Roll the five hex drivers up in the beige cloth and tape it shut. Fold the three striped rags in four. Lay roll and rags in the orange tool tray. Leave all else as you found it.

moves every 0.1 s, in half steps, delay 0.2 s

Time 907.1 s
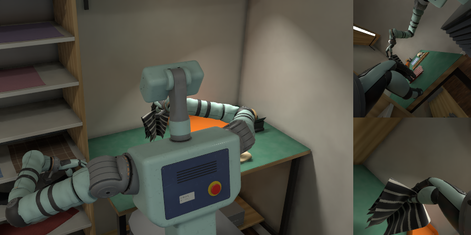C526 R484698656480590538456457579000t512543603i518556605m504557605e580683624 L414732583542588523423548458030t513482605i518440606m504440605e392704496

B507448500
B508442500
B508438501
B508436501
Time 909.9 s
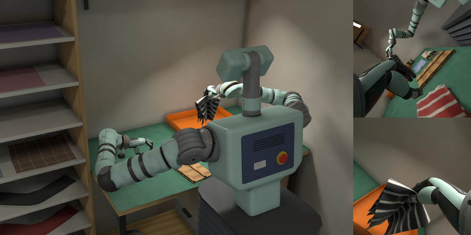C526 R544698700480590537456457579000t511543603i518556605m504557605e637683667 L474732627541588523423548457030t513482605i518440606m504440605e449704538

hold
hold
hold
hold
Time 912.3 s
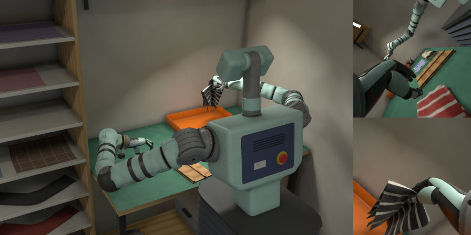C526 R553700744475585546459448575000t512543603i518556605m504557605e637682667 L474732627541588523423547457030t513482605i518440606m504440605e449704538

R506518546509500504500e470514504
R506516546509500504500
R506518541508500506500
R503520534507500505500
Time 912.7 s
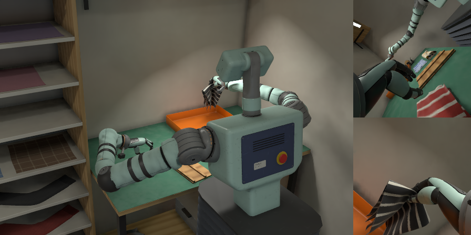C526 R554704755472582551461442572000t512544603i518556605m504557605e631684668 L474732627541588523423547457030t513482605i518440606m504440605e449704538

R501522523506502502500
R499524512506502502500
R498526506505500503500
R499526504
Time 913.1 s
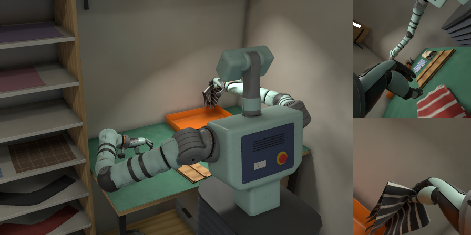C526 R554710763471578555463438569000t512544603i518556605m504557605e626687668 L474732627541588523423547457030t513482605i518440606m504440605e449704538

R497520508
R494514508502500501500
R493510510
R494508513
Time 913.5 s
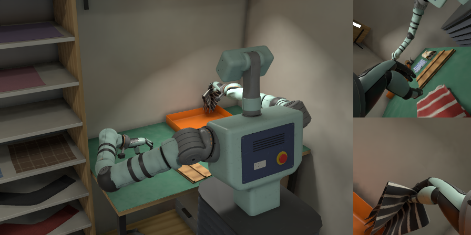C526 R554715765470577556463436568000t512544603i518556605m504557605e622690667 L474732627541588523423547457030t513482605i518440606m504440605e449704538

R497508508
R497510500
R503512495
R506514492
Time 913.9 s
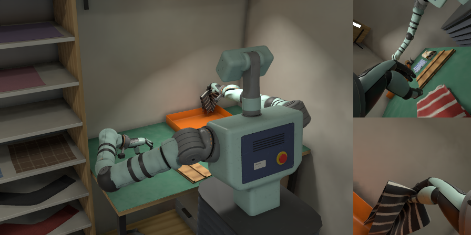C526 R552718767469577556463436568000t512544603i518556605m504557605e617690667 L474732627541588523423547457030t513482605i518440606m504440605e449704538

R506516487
R507516483
R512518479
R513516478498500499500
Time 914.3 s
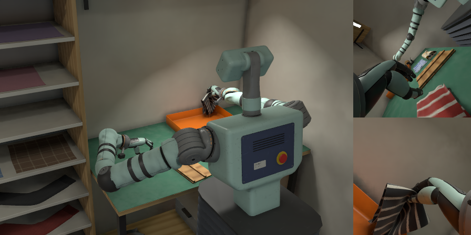C526 R553722766469577556463436568000t512544603i518556605m504557605e617693666 L474732627541588523423547457030t513482605i518440606m504440605e449704538

R513516478
R512516476498500499500
R512514476498500499500
R512514479
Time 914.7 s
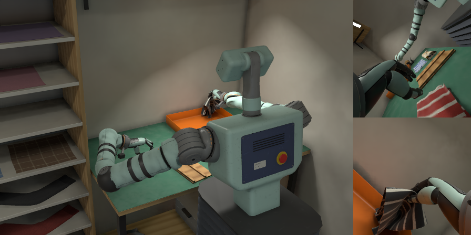C526 R555727761470578555463437568000t512544603i518556605m504557605e624699664 L474732627541588523423548457030t513482605i518440606m504440605e449704538

R510510483498500499500
R506504487
hold
hold
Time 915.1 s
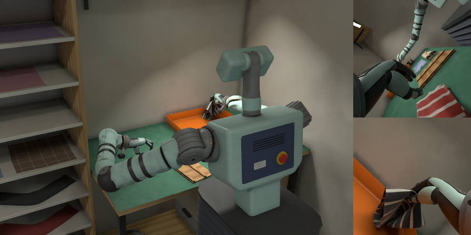C526 R557730758471579555463438569000t512544603i518556605m504557605e627702662 L474732627542588523423548457030t513482605i518440606m504440605e449704538

R501498498
hold
hold
hold
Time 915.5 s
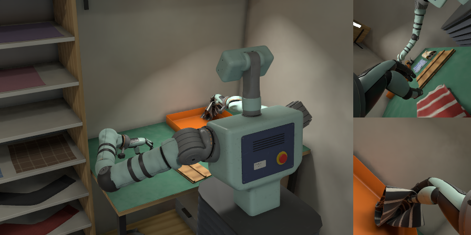C526 R557730757471579554462438569000t512544603i518556605m504557605e627702662 L474732627541588523423548457030t513482605i518440606m504440605e449704538

R502498494
R504502491497500500500
R508508486496500499500
R511512481497500498500
R512514479497500498500
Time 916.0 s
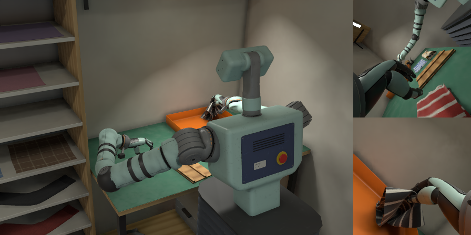C526 R558731756471579553462439570000t512544603i518556605m504557605e629703661 L474732627542588523423548457030t513482605i518440606m504440605e449704538

R512516479496500499500
R513516478494500498500
R512514479e514498498
R511514481495500497500e511498498
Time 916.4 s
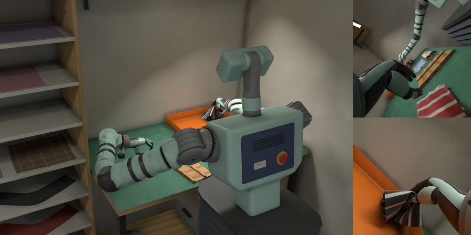C526 R560736752472581551462442572000t512543603i518556605m504557605e633705659 L474732627541588523423548457030t513482605i518440606m504440605e449704538

R511512481494500498500e510500497
R510512483494500498500
R509512484493500495500
R507512483493500495500
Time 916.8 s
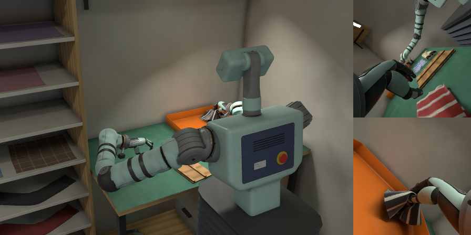C526 R563739748474584548461445574000t512543603i518556605m504557605e636705658 L474732627542588523423548457030t513482605i518440606m504440605e449704538

R507510483494500498500
R509508484494500498500
R508508486495500497500
R507506490495500497500
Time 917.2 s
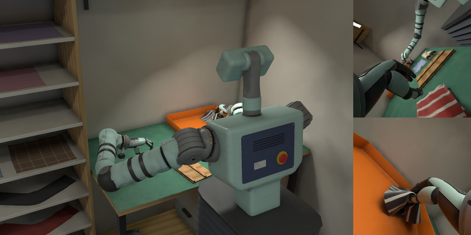C526 R564743745476587544459450577000t512543603i518556605m504557605e639704658 L474732627542588523423548457030t513482605i518440606m504440605e449704538

R505504493
hold
hold
hold
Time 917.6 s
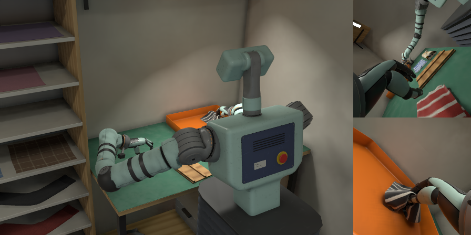C526 R565744743478588541458453578000t512543603i518556605m504557605e639704658 L474732627541588523423547457030t513482605i518440606m504440605e449704538

R503498495498500499500
R503500492494500498500
R503502492492500497500
R506506492492498494500
R505506489489498495500
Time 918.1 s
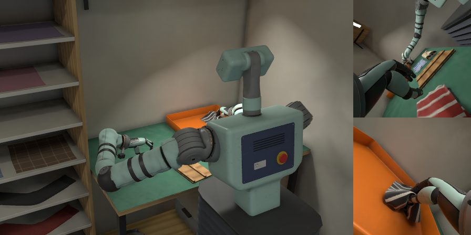C526 R566745742478590539458456579000t512543603i518556605m504557605e640703658 L474732627541588523423547457030t513482605i518440606m504440605e449704538

R505506489487500494500
R505504489489500492500
R506504487487500494500
R506502487487500494500
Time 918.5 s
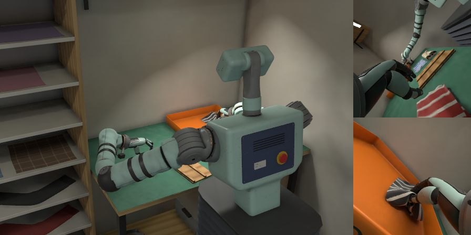C526 R567747740483593531456464582000t512543603i518556605m504557605e640699660 L474732627541588523423547457030t513482605i518440606m504440605e449704538

R507500490487500494500
R505500493491500496500
R502500494495500497500
R502498494497500498500
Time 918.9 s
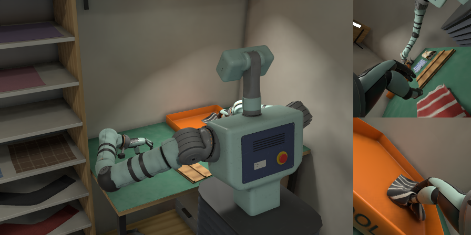C526 R568748738487596523454474585000t512543603i518556605m504557605e640696661 L474732627541588523423547457030t513482605i518440606m504440605e449704538

R502496497
hold
hold
hold
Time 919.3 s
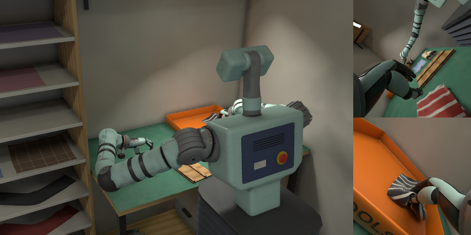C526 R568749737488597521454476585000t512543603i518556605m504557605e640696662 L474732627541588523423548457030t513482605i518440606m504440605e449704538

R499492502
R497486505
R493478510
R492470514
R491466516
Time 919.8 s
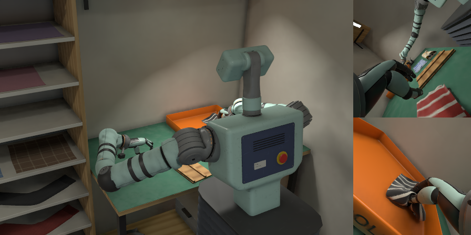C526 R568747739488597521454476585000t512543603i518556605m504557605e639695663 L474732627541588523423547457030t513482605i518440606m504440605e449704538

R491464516
R491460516
R491458516498500499500
R491456516497500498500
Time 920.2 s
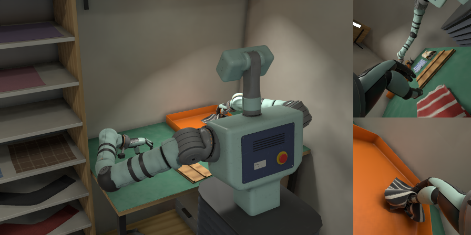C526 R566740743488597521454476585000t512543603i518556605m504557605e636691665 L474732627541588523423547457030t513482605i518440606m504440605e449704538

R492454514495500497500
R492450514493500495500
R494450513493500495500
R494452508492502494500
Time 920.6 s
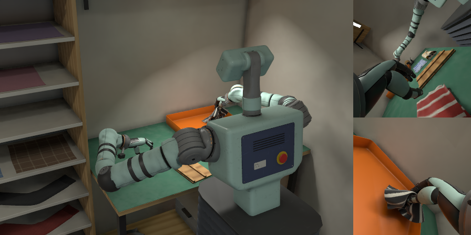C526 R564732746490598518453479586000t512543603i518556605m504557605e633687667 L474732627541588523423547457030t513482605i518440606m504440605e449704538

R497454505491502496500e472468512
R501456498489500495500
R507460490489500492500
R510464485487500494500
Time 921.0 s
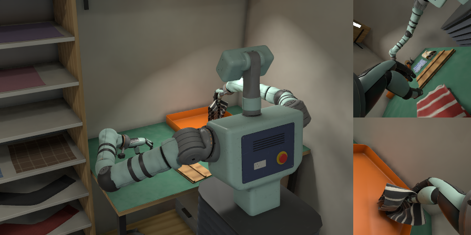C526 R562721748494599511453488587000t512543603i518556605m504557605e627679670 L474732627541588523423547457030t513482605i518440606m504440605e449704538

R511468481487500494500
R513476475487500494500
R516486470487500494500
R518494468489500495500
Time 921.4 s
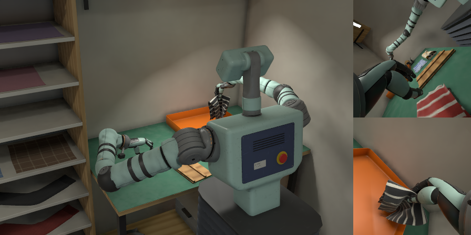C526 R564715745499600501453498588000t512543603i518556605m504557605e628674670 L474732627541588523423547457030t513482605i518440606m504440605e449704538

R517498466490500493500
R520500465490500493500
R518500464489500495500
R519500467491500496500
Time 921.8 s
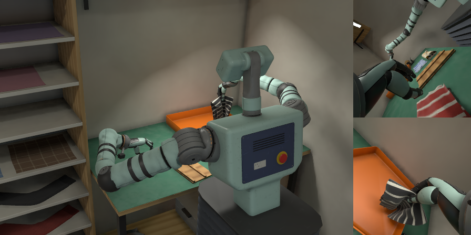C526 R568714738504600494453508588000t512543603i518556605m504557605e633673669 L474732627542588523423548457030t513482605i518440606m504440605e449704538

R518500468491500496500
R513500475492500497500
R509498484494500498500
hold
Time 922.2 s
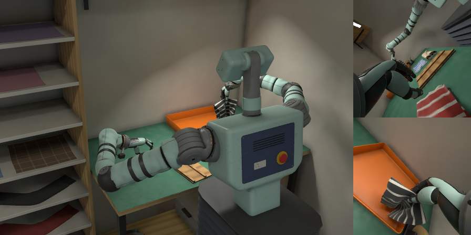C526 R572715731508599487453515587000t512543603i518556605m504557605e637672668 L474732627541588523423548457030t513482605i518440606m504440605e449704538

R501496496
hold
hold
hold
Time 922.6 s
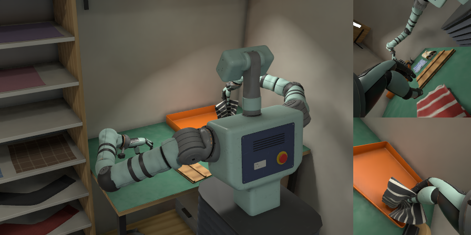C526 R573715729508599485453517587000t512543603i518556605m504557605e638672668 L474732627541588523423547457030t513482605i518440606m504440605e449704538

hold
hold
hold
hold
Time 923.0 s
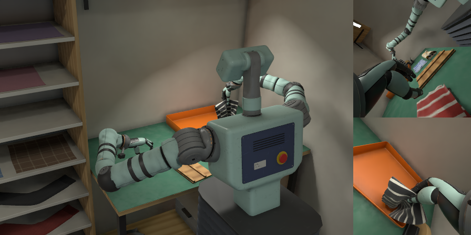C526 R573715729508599485453517587000t512543603i518556605m504557605e638672668 L474732627541588523423547457030t513482605i518440606m504440605e449704538

hold
hold
hold
hold
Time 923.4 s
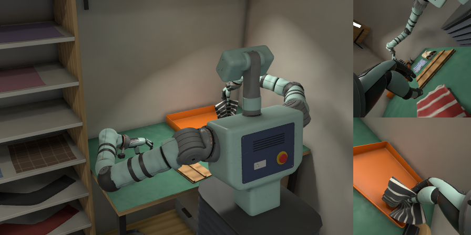C526 R573715729508599485453517587000t512543603i518556605m504557605e638672668 L474732627541588523423547457030t513482605i518440606m504440605e449704538

hold
hold
hold
hold
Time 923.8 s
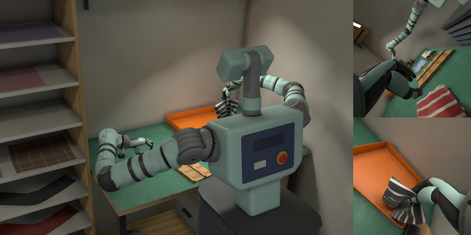C526 R573715729508599485453517587000t512543603i518556605m504557605e638672668 L474732627541588523423547457030t513482605i518440606m504440605e449704538

R501500498
R500506500
R502512501
R500516503
R498518506
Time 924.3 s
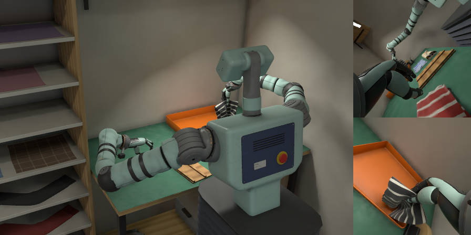C526 R573717730508599485453517587000t512543603i518556605m504557605e637673668 L474732627541588523423547457030t513482605i518440606m504440605e449704538

R496520509
R494518513
R491516516502500501500
R491516516504498501500
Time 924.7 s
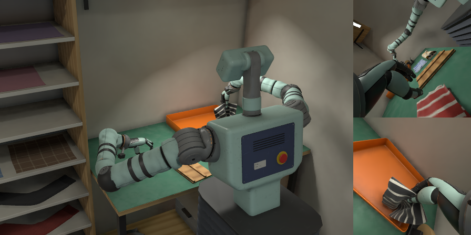C526 R572722732508598485453517587000t512543603i518556605m504557605e634675669 L474732627541588523423547457030t513482605i518440606m504440605e449704538

R491516516
R491516516503500502500
R490516517
R490516517504500501500
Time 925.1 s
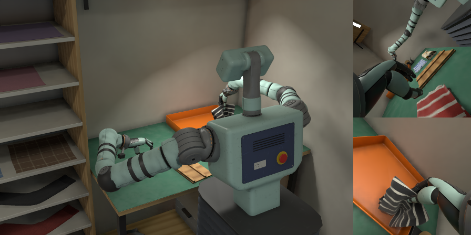C526 R569726736507599487453515587000t512543603i518556605m504557605e630678669 L474732627541588523423547457030t513482605i518440606m504440605e449704538

R491516516504500501500
R492516514505500503500
R492518514505500503500
R492518514506500502500
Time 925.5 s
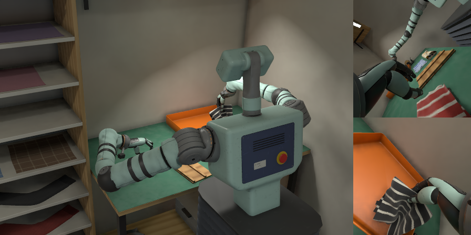C526 R567730741506599489452513587000t512543603i518556605m504557605e625681669 L474732627541588523423547457030t513482605i518440606m504440605e449704538

R491518516506500502500
R490518515506500502500
R492516514507502505500
R494516513507500505500
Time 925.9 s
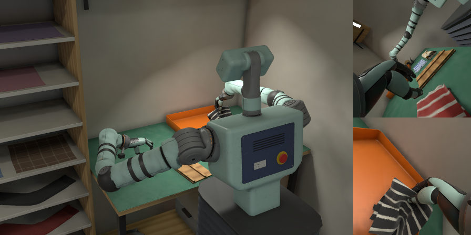C526 R565735745504600492452509587000t512543603i518556605m504557605e619683669 L474732627541588523423547457030t513482605i518440606m504440605e449704538

R495516511508500503500
R495514511508500503500
R493512510508500503500
R494510508509500504500
